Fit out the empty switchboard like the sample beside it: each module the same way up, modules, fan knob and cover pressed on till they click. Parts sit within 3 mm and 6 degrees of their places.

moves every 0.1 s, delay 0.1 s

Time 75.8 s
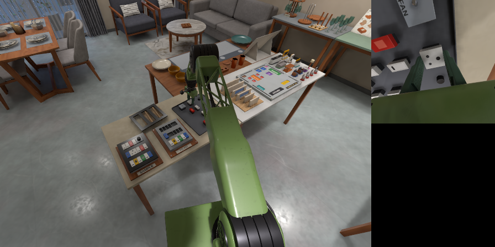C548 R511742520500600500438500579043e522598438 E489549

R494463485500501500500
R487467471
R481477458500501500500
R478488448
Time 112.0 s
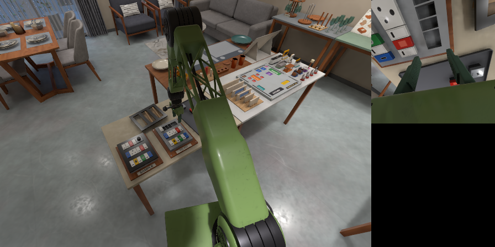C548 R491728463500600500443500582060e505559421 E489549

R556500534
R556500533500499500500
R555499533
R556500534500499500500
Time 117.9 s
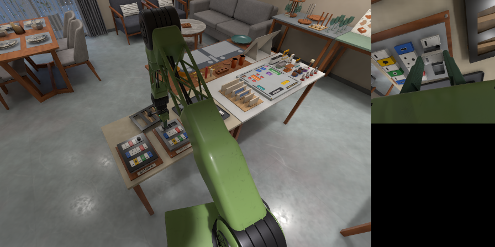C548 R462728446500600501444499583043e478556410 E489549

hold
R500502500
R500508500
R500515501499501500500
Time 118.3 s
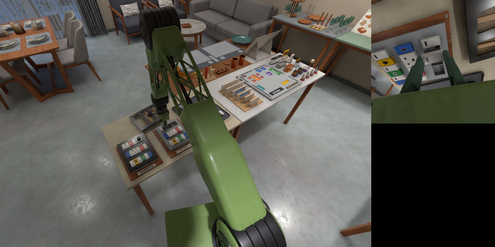C548 R462729446500600501444499583043e478556410 E489549

R500516501
R500513500500500500500
R500511500
R500512500
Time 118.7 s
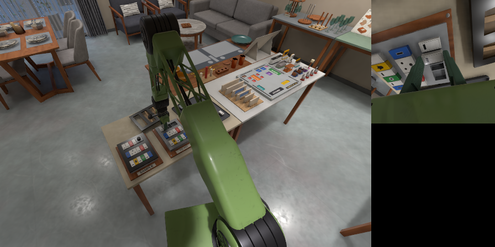C548 R462735446500600500444500583043e477563413 E489549

R500514500
R500515500
R500515500500500500504
R500512500
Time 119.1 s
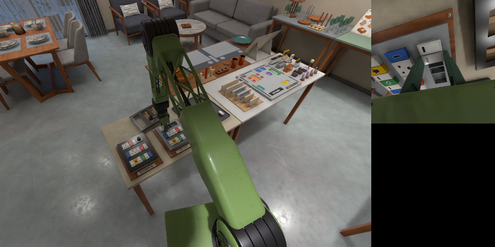C548 R462738446500600500444500583044e476565414 E489549

R500506500
R500501500
R500500500
R500499500
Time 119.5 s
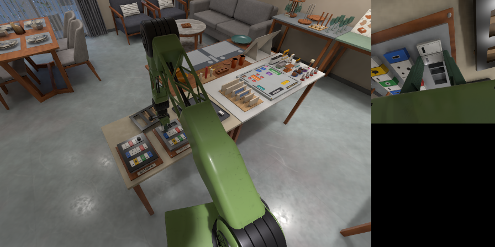C548 R462738446500600500444500583044e477565414 E489549

hold
hold
R500499500500500500510
R500499500500500500509
hold
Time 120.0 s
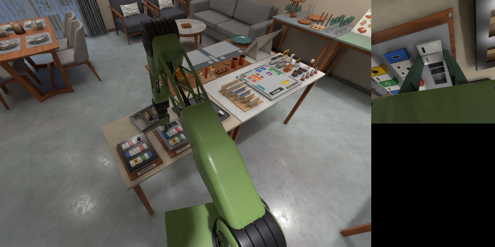C548 R462738446500600500444500583053e477565414 E489549

hold
R501493501500500499507
R504481503
R513476511
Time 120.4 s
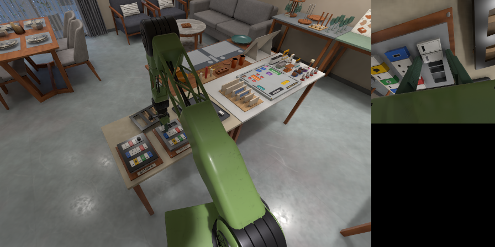C548 R462736446501600500444500583060e477564413 E489549

R526481524500499500500
R536490535
R542496540499498500500
R544499542500498500500
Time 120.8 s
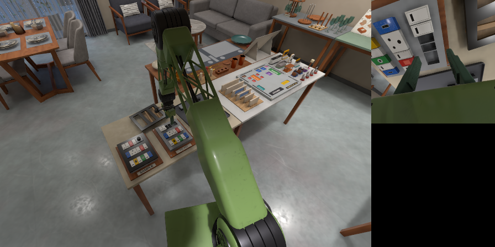C548 R474729458501600500443500582060e487558415 E489549

R545500542500498500500
R545500542
R544500542501498500500
R543501540501498500500
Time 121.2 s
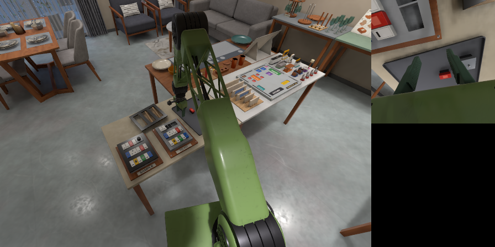C548 R496729479500600500441500580060e508564424 E489549

R540502537500498500500
R534505533
R526509526501499500500
R518512517501499500500
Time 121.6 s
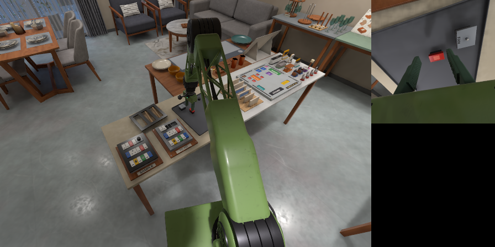C548 R511731493500600500439500579060e520571430 E489549

R509512509
R503511503
hold
hold
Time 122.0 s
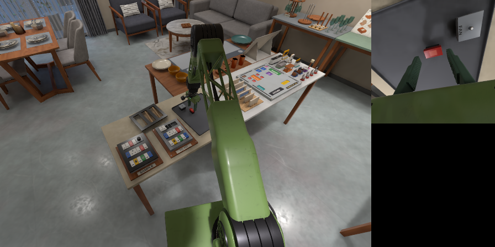C548 R513735495500600500438500579060e522576431 E489549

hold
hold
R500507501500499500500
R501514501
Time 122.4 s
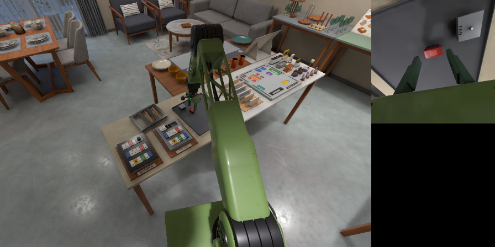C548 R513735495500600500438500579060e522575431 E489549

R501518501
R500515500500500500478
R500509500
hold
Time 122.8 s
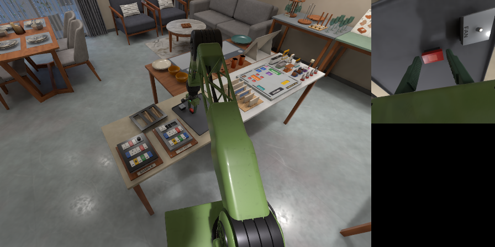C548 R513742496500600500438500578046e522581433 E489549

hold
hold
hold
R500499500500500500493
